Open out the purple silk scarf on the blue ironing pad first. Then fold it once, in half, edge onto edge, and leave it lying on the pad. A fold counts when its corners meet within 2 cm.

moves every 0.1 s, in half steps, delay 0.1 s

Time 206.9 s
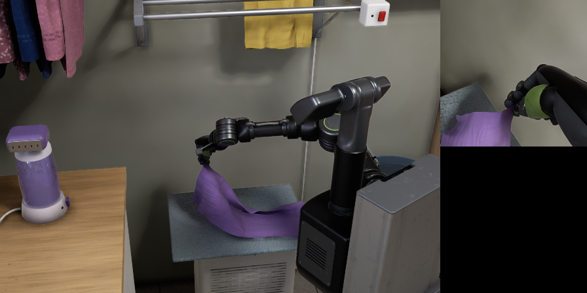C530 R488727622494599513455486588000t504549609i523548608m509557617r488548555l474546551e581678581

hold
hold
hold
hold
hold
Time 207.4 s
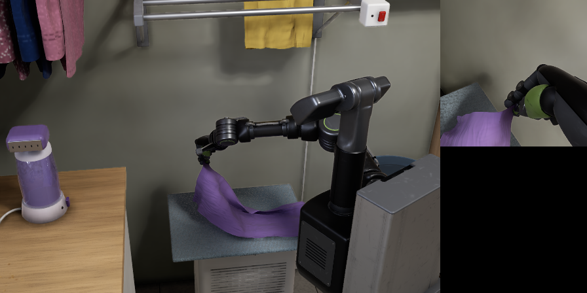C530 R488727622494599513455486588000t504549609i523548608m509557617r488548555l474546551e581678581

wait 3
R502496484500490500500
R503496468500478500500
R507494457500468500500
R505496454498464501500
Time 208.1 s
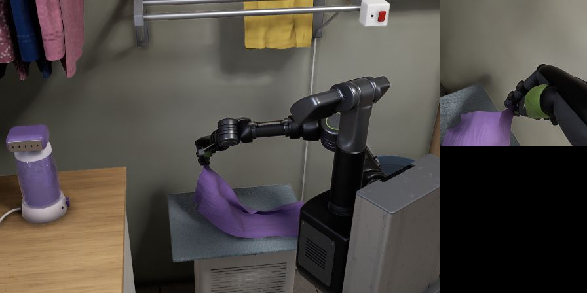C530 R488727620493599512451486586000t504549609i523548608m509557617r488548555l474546551e584678582

R505498454498464501500
R503502453500464500500i498491495e535510509
R500504452500464500500
R498508452500464500500
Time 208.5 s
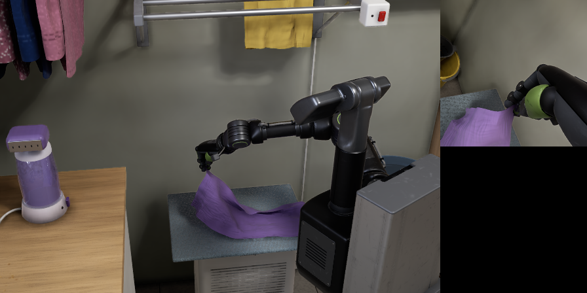C530 R490727610490599510429486569000t503549609i523547608m509557616r488548555l474546551e591678584

R498508457498466501500
R499508463498470501500
R498504477500482500500i498493496
hold
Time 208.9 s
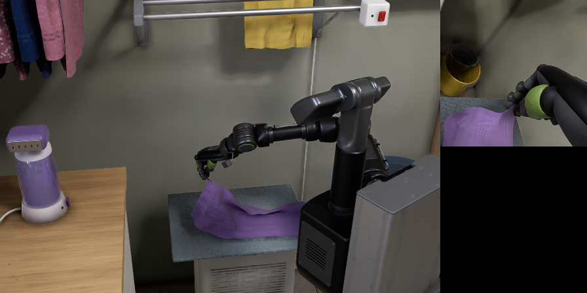C530 R489729602488599507415486551000t503550608i523546607m509556616r488548555l474546551e595680585

hold
hold
hold
hold
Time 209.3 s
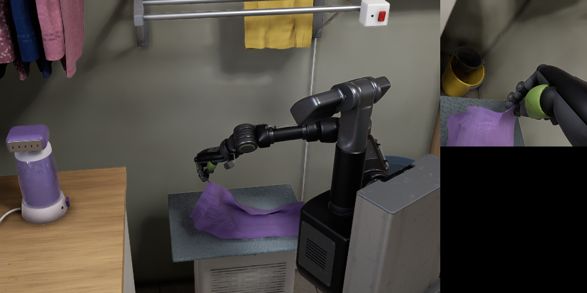C530 R489729601488599507414486548000t503550608i523546607m509556616r488548555l474546551e595680585

hold
hold
hold
hold
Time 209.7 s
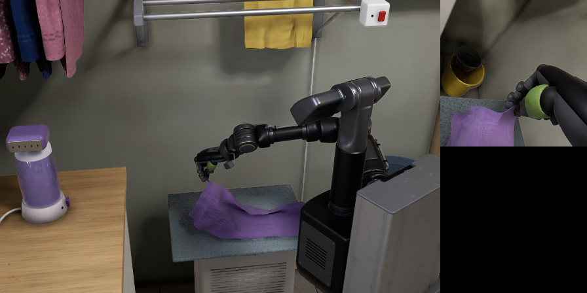C530 R489729601488599507414486548000t503550608i523546607m509556616r488548555l474546551e595680585

hold
hold
hold
hold
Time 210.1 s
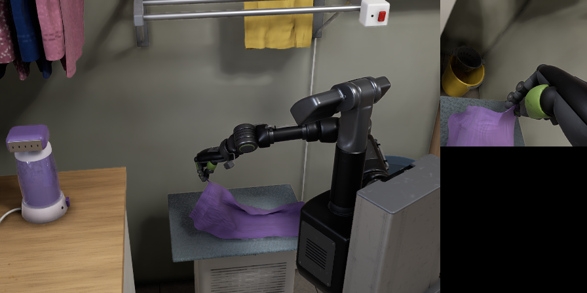C530 R489729601488599507414486548000t503550608i523546607m509556616r488548555l474546551e595680585

hold
hold
hold
hold
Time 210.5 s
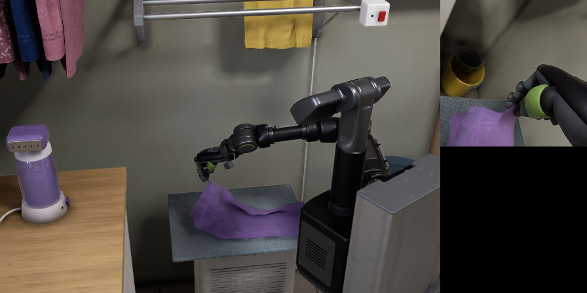C530 R489729601488599507414486548000t503550608i523546607m509556616r488548555l474546551e595680585

R491510491500492500500
R482522484500482500500
R477534484501480502500
R476536491502486504500
R479538496502490505500
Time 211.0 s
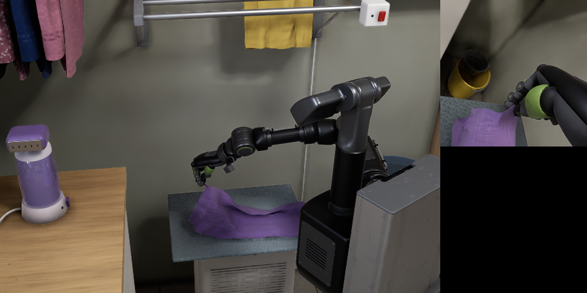C530 R486733599487599506410486540000t503550608i523545607m509556616r488548555l474546551e593682585

R482536499502492505500e486522504
R489522500e495522504
Re501510502
hold
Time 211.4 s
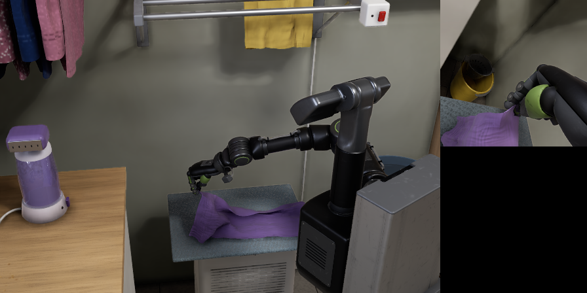C530 R483740599484599506408483535000t503550608i523545607m509556616r488548555l474546551e591686586

hold
hold
hold
hold
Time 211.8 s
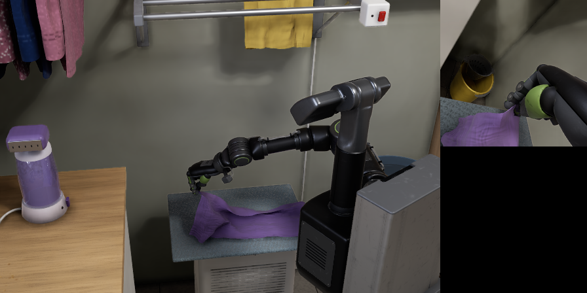C530 R482740599484598506408483535000t503550608i523545607m509556616r488548555l474546551e591686586

hold
hold
R491500513501504502500
R482502528501508502500
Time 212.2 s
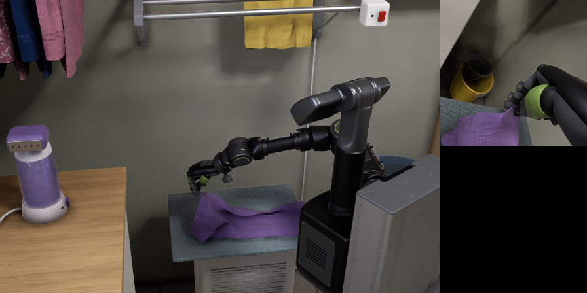C530 R482740599484598506408483535000t503550608i523545607m509556616r488548555l474546551e591686586

R476504539502512504500
R475504542502512504500
R476504544502514505500
R477506546504514505500
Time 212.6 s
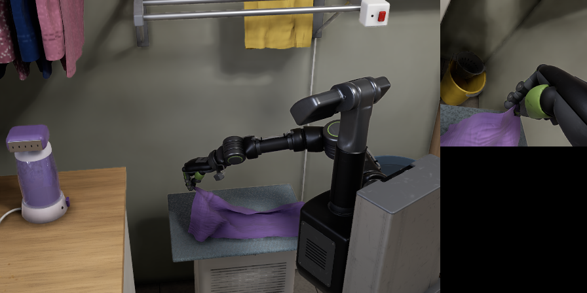C530 R478741607482598508412481542000t503550608i523545607m509556616r488548555l474546551e586687585

R479510547504514505500
R481510546503514503500
R482512548502516504500e471522493
R481512546502516505500
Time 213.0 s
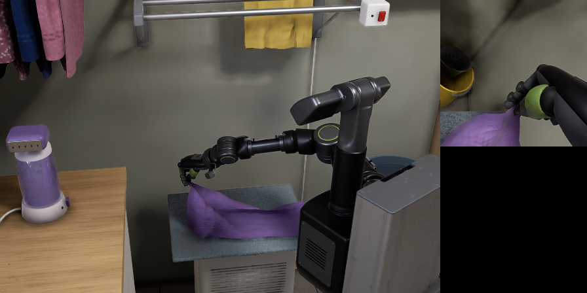C530 R473743617481597512417478551000t503550608i523546607m509556616r488548555l474546551e580689584

R484512542502514505500
R486508537504512505500
R493504523
hold
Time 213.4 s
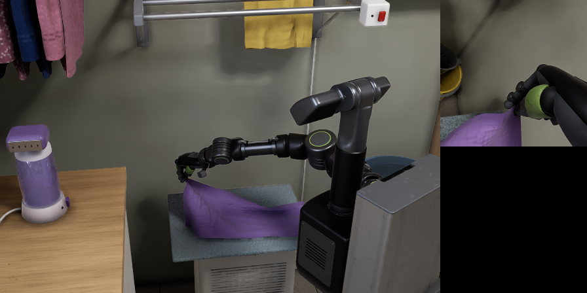C530 R470746625479597515422475558000t503550608i523546607m509556616r488548555l474546551e574693582

hold
hold
R499498498
hold
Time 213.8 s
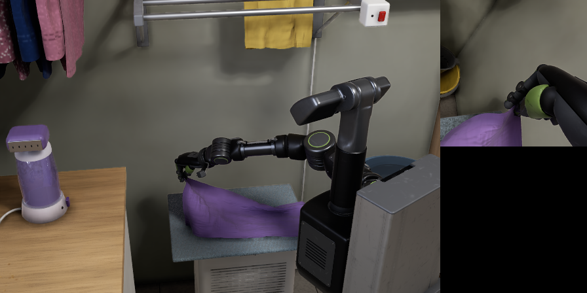C530 R470746626479597515423474558000t503550608i523546607m509556616r488548555l474546551e573694582

hold
hold
R499502498
R499514498e500518500
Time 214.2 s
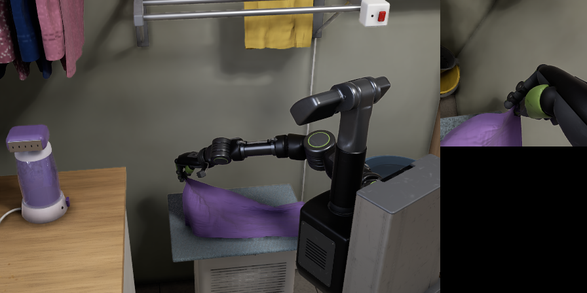C530 R470746626479597515423474558000t503550608i523546607m509556616r488548555l474546551e573694582

R501530497e500534500
R501544497e500546500
R500544500e500548500
R499536498e500542500
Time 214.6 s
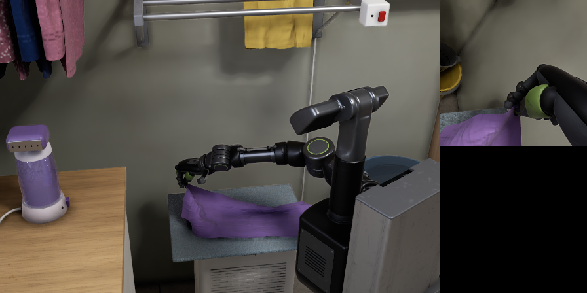C530 R470752626479597515423474558000t503550608i523546607m509556616r488548555l474546551e573699582

R501522497e503528501
hold
hold
hold
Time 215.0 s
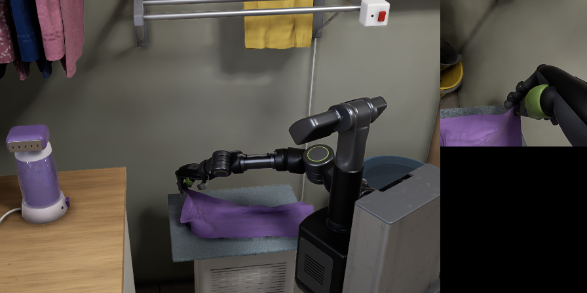C530 R470757626479597515423474558000t503550608i523546607m509556616r488548555l474546551e574705582

R500500500
hold
hold
R505484491499498498500
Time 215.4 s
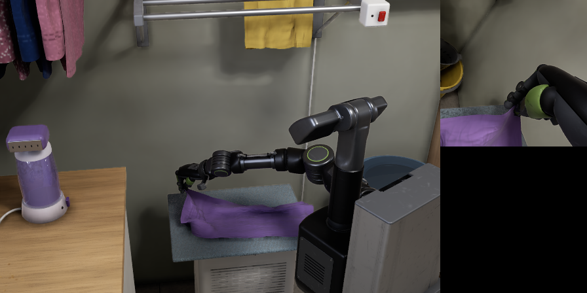C530 R470757626479597515423474558000t503550608i523546607m509556616r488548555l474546551e573705582

R510468484498496496500
R516454482498492496500
R519452478498490496500
R521452478498490496500
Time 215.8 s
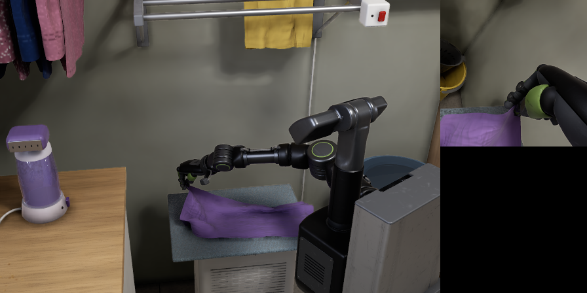C530 R472751623481597513420476555000t503550608i523546607m509556616r488548555l474546551e576702583

R519454474498490496500
R519456469498490495500
R521462464498488495500
R521472460498488495500
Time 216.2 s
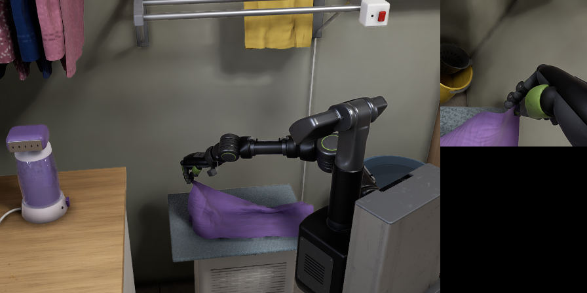C530 R477742618483598511416480550000t503550608i523546607m509556616r488548555l474546551e582697584

R522476455497486497500e531494506
R521478453497486497500e531496506
R523480453498486496500e530494504
R521482453498486496500
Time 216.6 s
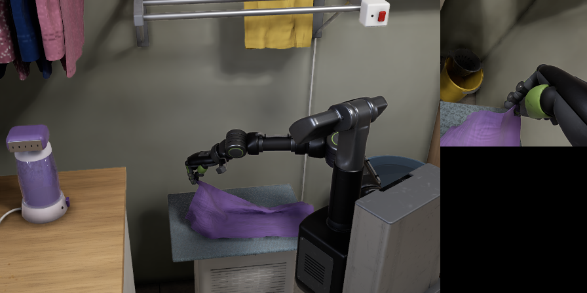C530 R481737609484598508411482542000t503550608i523545607m509556616r488548555l474546551e588695585

R519488450498486496500
R515498450498486496500
R510510449499486498500
R502518462500490500500
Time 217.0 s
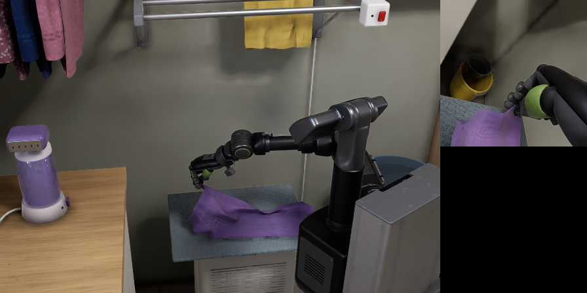C530 R485736599486599506407484533000t503550608i523545607m509556616r488548555l474546551e593693585

R497522475500494500500
R492524488498496501500
R491526495
R489526500501500502500
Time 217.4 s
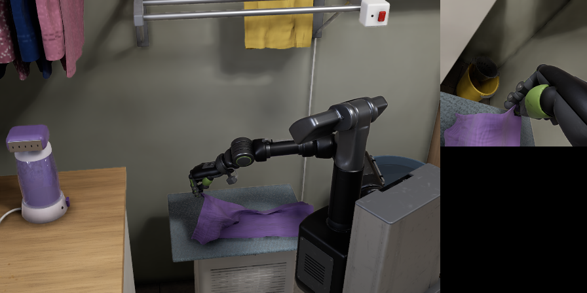C530 R484741595485599505406484529000t503550608i523545607m509556616r488548555l474546551e594694585

R488524503e490516502
R488522503
R490520502
R494512501
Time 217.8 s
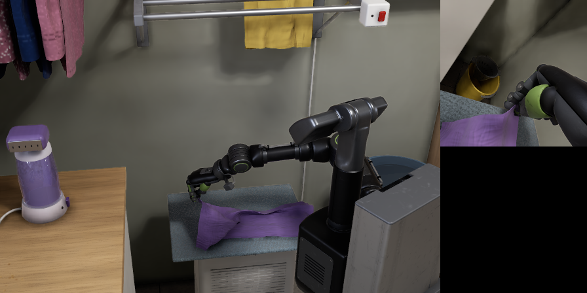C530 R482746596484599505406483529000t503550608i523545607m509556616r488548555l474546551e591697586

R499504498501500502500
hold
hold
hold
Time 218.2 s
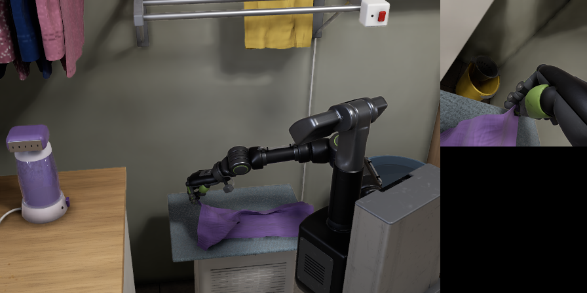C530 R482747596484598505406483529000t503550608i523545607m509556616r488548555l474546551e591697586

hold
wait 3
R490510507
R482522514501502502500
R477532521500502504500
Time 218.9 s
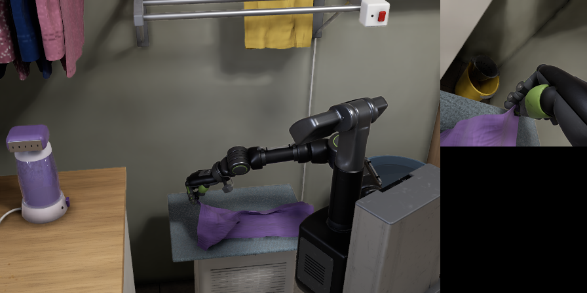C530 R481748597484598505406483529000t503550608i523545607m509556616r488548555l474546551e590697586

R478530523501504506500
R478530525502506505500
R479528527502508505500
R478528530502508504500
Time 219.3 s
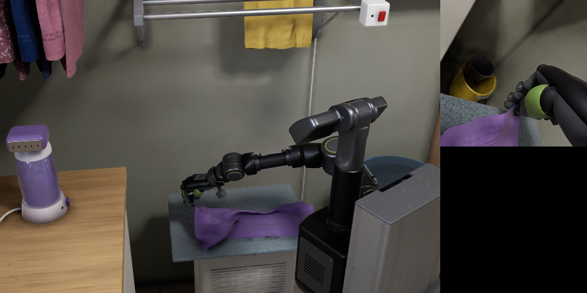C530 R476755602481598507408479532000t503550608i523545607m509556616r488548555l474546551e586701585

R481524531502510504500
R482524532502510504500
R482522532502510505500e480524496
R482524534504512505500
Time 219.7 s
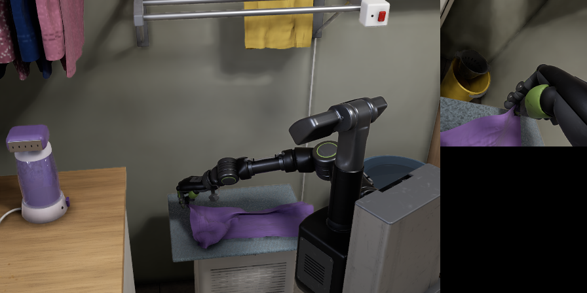C530 R472760608479597508410477538000t503550608i523545607m509556616r488548555l474546551e580704584

R485522535502512505500
R486520537502512505500
R487518539502514505500
R484516538504514505500
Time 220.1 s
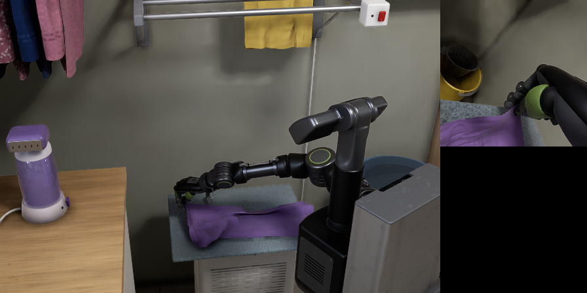C530 R469765616477597511414474544000t503550608i523545607m509556616r488548555l474546551e576708583

R487516539504514505500
R489514538504514505500
R491512533503512503500
R493506519502508504500
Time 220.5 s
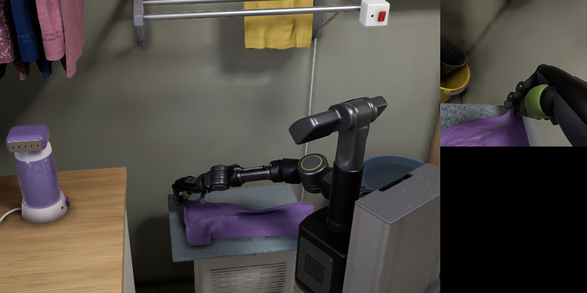C530 R466769625475595516420470552000t503550608i523546607m509556616r488548555l474546551e570712581

hold
hold
hold
hold
hold
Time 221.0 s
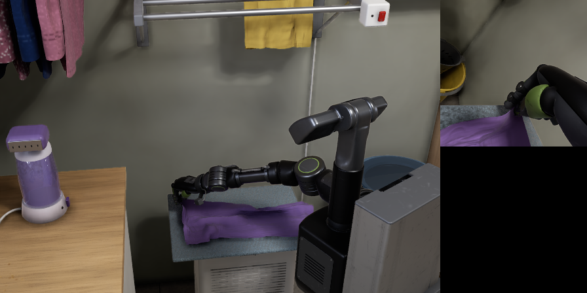C530 R465769626474595517422469554000t503550608i523546607m509556616r488548555l474546551e568713579

R500496500
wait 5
R500502500
R500514500e500520500
R499526498e500532500
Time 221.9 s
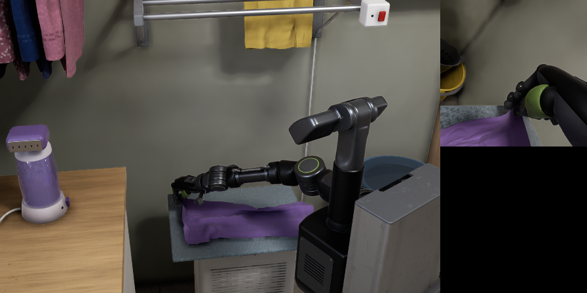C530 R465769627474595517422469554000t503550608i523546607m509556616r488548555l474546551e568714579

R501528497e501532502
R500512500e500516500
Re502506499
hold
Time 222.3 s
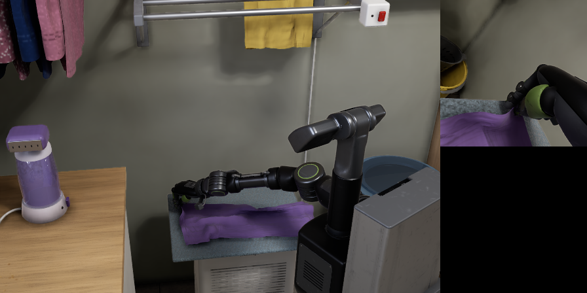C530 R465774627474595517422469554000t503550608i523546607m509556616r488548555l474546551e568719579

R501500497
hold
hold
hold
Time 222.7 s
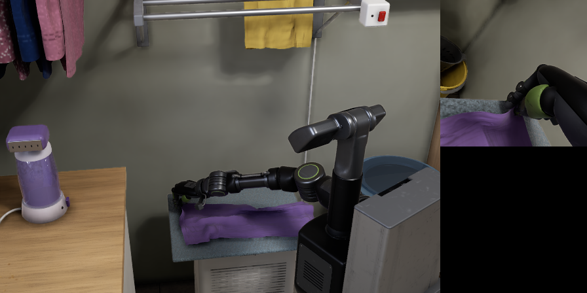C530 R465774627474595517422469554000t503550608i523546607m509556616r488548555l474546551e568719579

R498498510503502503500
R498498521504506505500
R497500528505508506500
R496500530508508507500
R497500532508508507500
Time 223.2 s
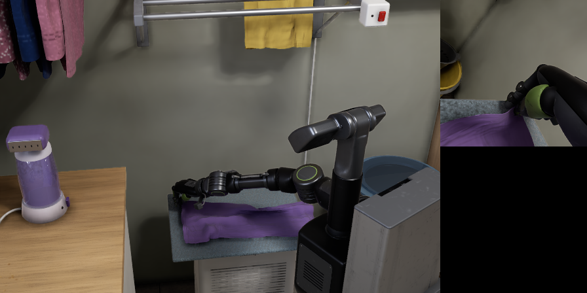C530 R465774630473594520424467556000t503550608i523546607m509556616r488548555l474546551e567720578

R497498528506506508500
R497498517504504505500
hold
hold
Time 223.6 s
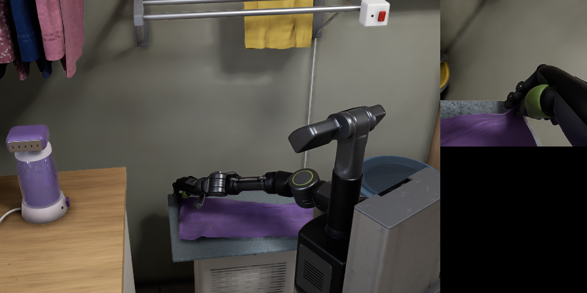C530 R464775636469592525429460558000t503550608i523545607m509556616r488548555l474546551e564723576

R502498499
R502498499501500502500
hold
hold
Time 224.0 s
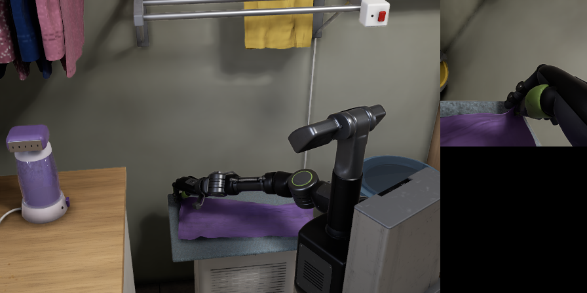C530 R464774636469592526429460557000t503550608i523545607m509556616r488548555l474546551e564723576

hold
hold
R493498499504496505500
R486500502508492512500
R484500503509490516500
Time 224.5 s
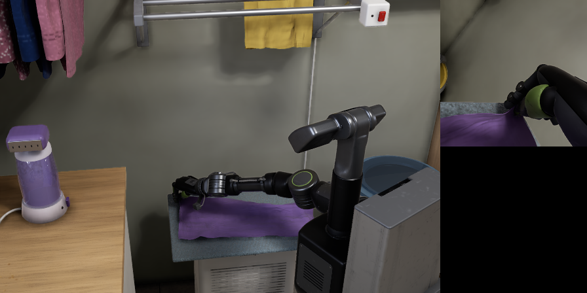C530 R463774636466590527429457555000t503550608i523545607m509556616r488548555l474546551e564723576

R484500503510492513500
R489498500507494510500
hold
hold
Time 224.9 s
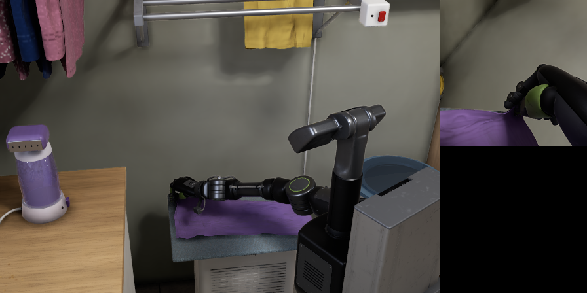C530 R460774637458586529430449549000t503550608i523545607m509556616r488548555l474546551e562727574

hold
hold
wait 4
R499496498t516529484i499497498m495479488r500500501l500500501
R499494498t514513496i501510504m498495496r500499504l501499503
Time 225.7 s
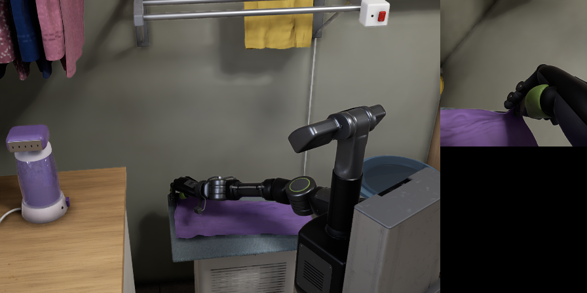C530 R460775637458586529430448549000t503550608i523545607m509556616r488548555l474546551e562727574

R500492500t512488504i502526507m499514499r500499506l500498504
R502492499t512473505i502528506m499518499r500499506l500499506
R502492499t509470503i500525502m498520497r500499504
R501492497t505479501i500512500m499513498r500499503l500500503
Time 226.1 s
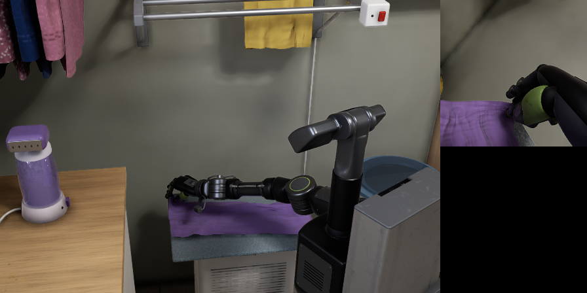C530 R460773637457586529430448549020t513535613i526571614m508570615r488547561l474544556e563727574

R501488497t502491500i500504500m499505499
R499480498t501498501m500500501r500500501
R499464498t500501500m500499501
R501448497t500501500
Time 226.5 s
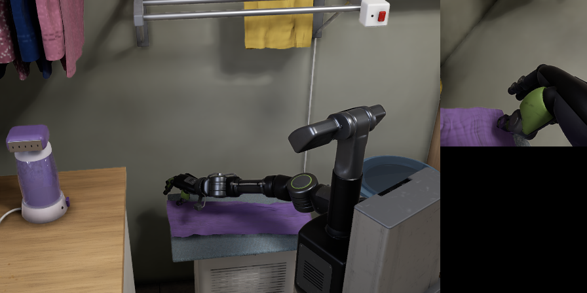C530 R460771637457586529430448549040t516521613i526577614m507579614r488546563l474544558e564726576

R502442499i500501500
R501446497
R501466497
hold
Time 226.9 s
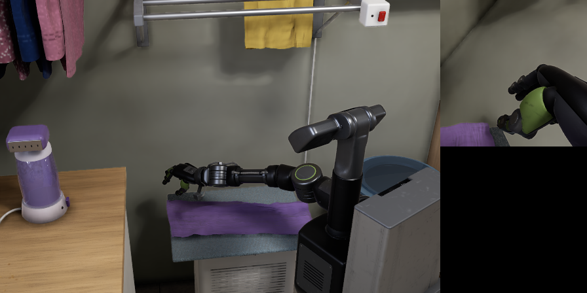C530 R460760637457586529430448549040t517522613i526578614m507578614r488546563l474544558e566719578

hold
hold
hold
R524488489498498495500
R551478481495496489500
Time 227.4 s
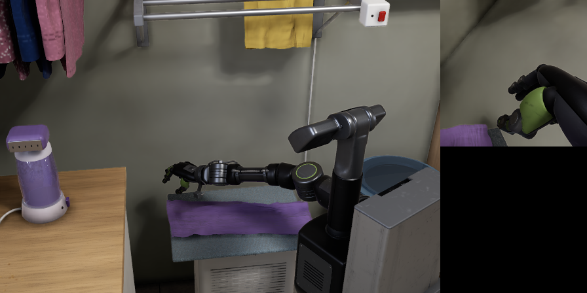C530 R461760637457586529430448549040t517522613i526578614m507578614r488546563l474544558e567718578

R581464475492494486500
R596462465490492483500e606444531
R609462464489490481500e613448522
R613466464489490481500
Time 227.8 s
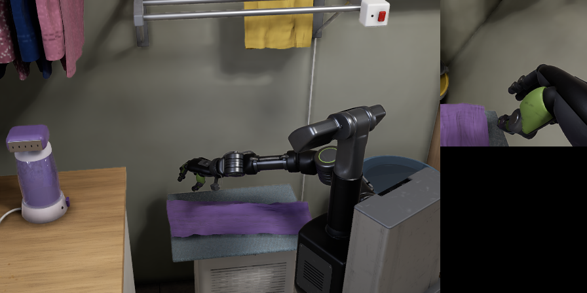C530 R477753632466591523423459549040t517522613i526578614m507578614r488546563l474544558e583708585

R616474470491486484500
R619482473492482486500
R621490476492482488500
R623492475495482489500
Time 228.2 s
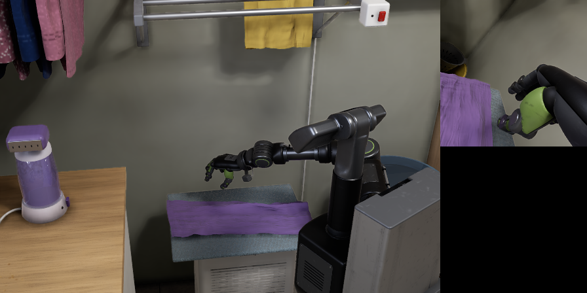C530 R501749627473595515415469543040t517522613i526578614m507578614r488546563l474544558e606702586

R622494478495482489500
R622494478495480489500
R620494479495480489500
R621494481495480489500
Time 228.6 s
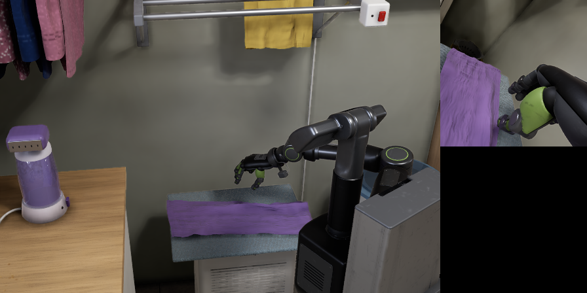C530 R526748623478597509409476533040t517522613i526578614m507578614r488546563l474544558e627706580

R622496483496482491500
R623502486496482491500
R622512489498484495500
R623518495497486499500
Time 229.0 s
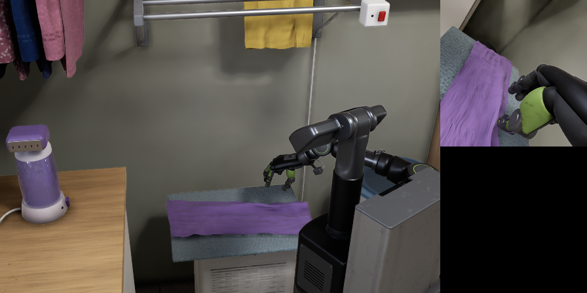C530 R550748620482598505404482522040t517522613i526578614m507578614r488546563l474544558e643714570

R624524497498488501500e546538437
R621526500501488502500
R615528501501488502500
R602524502500488500500
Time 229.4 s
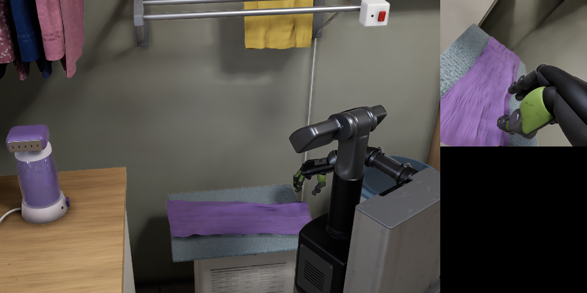C530 R575753619480598504403480514040t517522613i526578614m507578614r488546563l474544558e653722557

R583520500498492501500
R562514501500494500500
R533506500
R513502499499498498500
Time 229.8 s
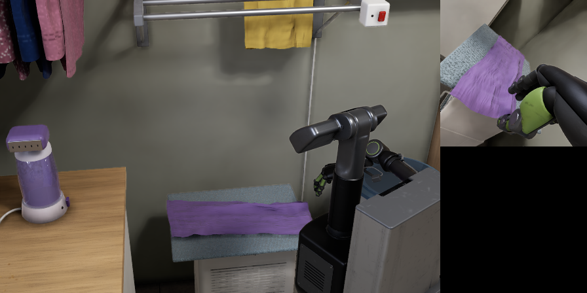C530 R590757619479598503403479508040t517522613i526578614m507578614r488546563l474544558e656725551

hold
hold
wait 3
R498500501
hold
